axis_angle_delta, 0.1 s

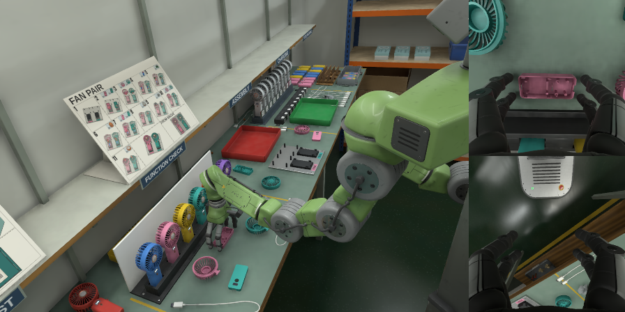R 318 -3 137, 0 0 -100, 0 100 0, 92, tips 18 -54 147, 18 53 146, -18 53 146, -18 -54 146. L 547 395 18, 0 0 -100, -62 79 0, 108, tips 18 62 147, 18 -62 147, -18 -62 147, -18 62 147. Base. Camera -349 684 913, 79 -33 -51, -44 -89 -10

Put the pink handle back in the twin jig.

right rotation: 0.67 -0.74 0.00 0.1; gripper: 9.2; thumb: 0.0 0.0 0.0; index: 0.0 0.0 0.0; middle: 0.0 0.0 0.0; ring: 0.0 0.0 0.0
left position: 0.0 0.0 0.0; rotation: 0.35 -0.91 0.24 0.1; gripper: 10.3; thumb: 0.0 -0.5 0.0; index: 0.0 0.3 0.0; middle: 0.0 0.3 0.0; ring: 0.0 -0.3 0.0
